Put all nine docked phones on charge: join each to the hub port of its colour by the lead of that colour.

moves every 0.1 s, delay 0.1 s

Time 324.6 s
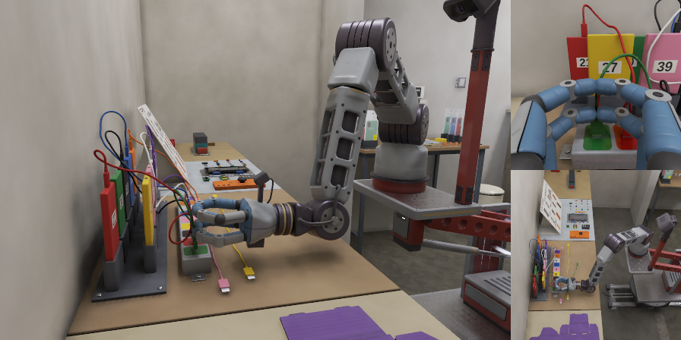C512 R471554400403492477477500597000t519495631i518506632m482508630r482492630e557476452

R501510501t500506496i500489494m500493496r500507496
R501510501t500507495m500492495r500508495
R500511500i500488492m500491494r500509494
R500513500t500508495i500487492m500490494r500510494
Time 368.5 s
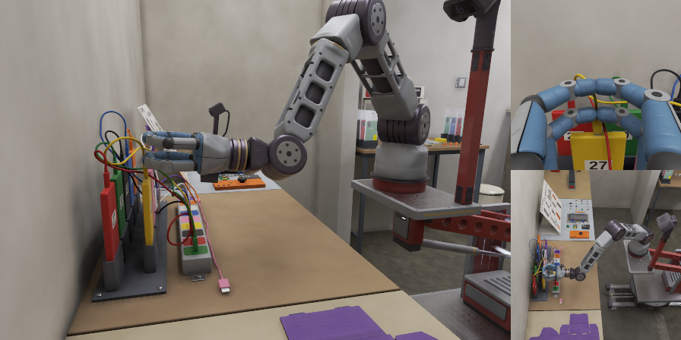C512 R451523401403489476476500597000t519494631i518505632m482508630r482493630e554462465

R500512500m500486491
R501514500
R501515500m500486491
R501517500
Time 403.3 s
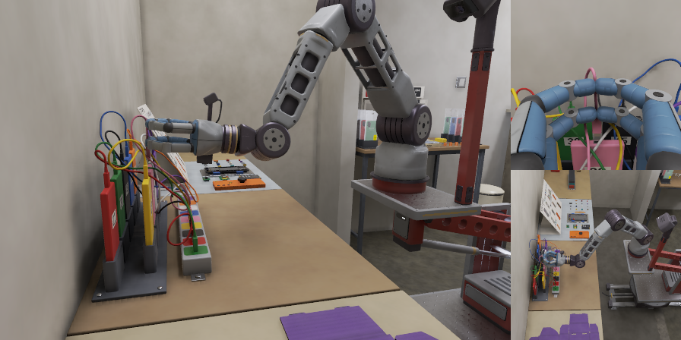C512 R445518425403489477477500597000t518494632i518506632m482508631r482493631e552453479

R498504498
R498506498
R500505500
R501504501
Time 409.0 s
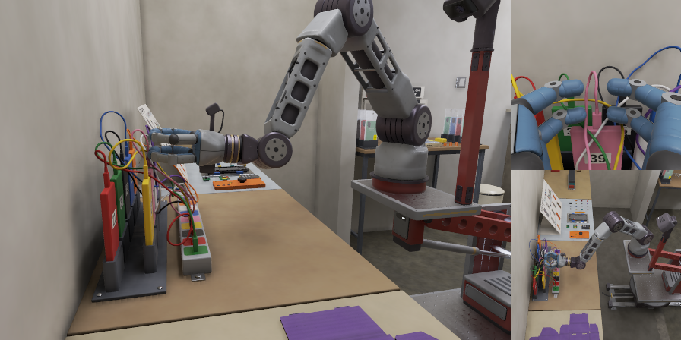C512 R447523425403490477477500597024t518480630i518520631m482520630r482480630e550455477

R547488510
R556483512
R558481514
R553481513
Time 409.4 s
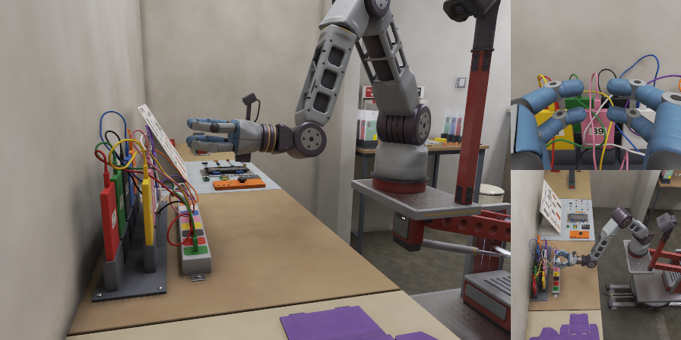C512 R468517430403490477477500597024t518480630i518520631m482520630r482480630e561445479

R545483510
R533488507
R521492505
R510497502
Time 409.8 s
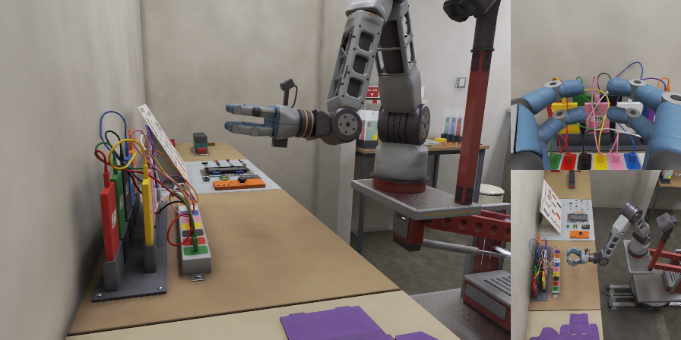C512 R486511434403490477477500597024t518480630i518520631m482520630r482480630e575435485

R503499501
hold
hold
hold
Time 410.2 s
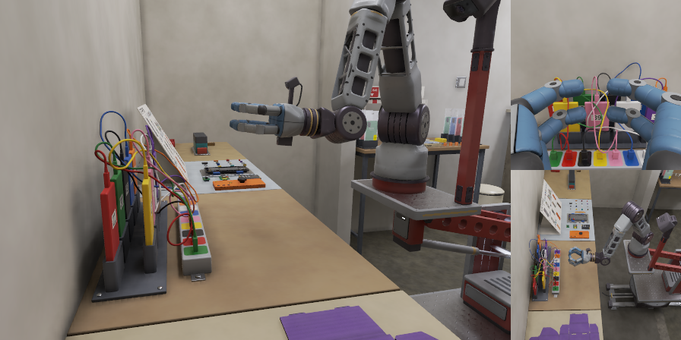C512 R487511435403490477477500597024t518480630i518520631m482520630r482480630e576434485

hold
hold
hold
hold
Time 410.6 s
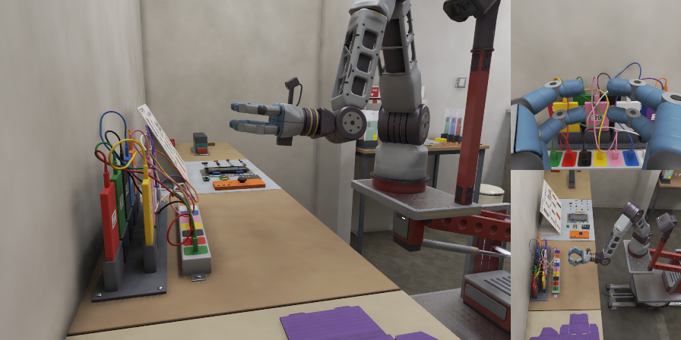C512 R486511435403490477477500597024t518480630i518520631m482520630r482480630e575434485

hold
hold
hold
hold
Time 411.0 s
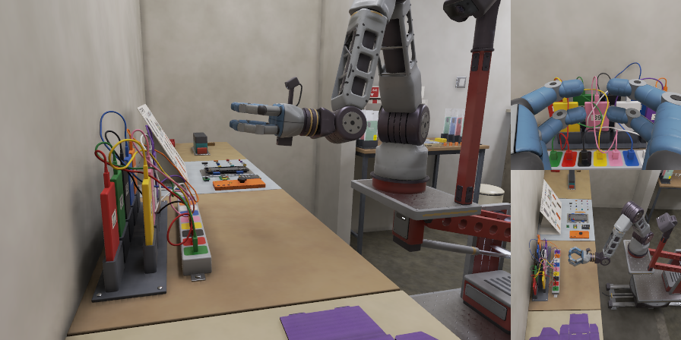C512 R486511435403490477477500597024t518480630i518520631m482520630r482480630e575434485

done
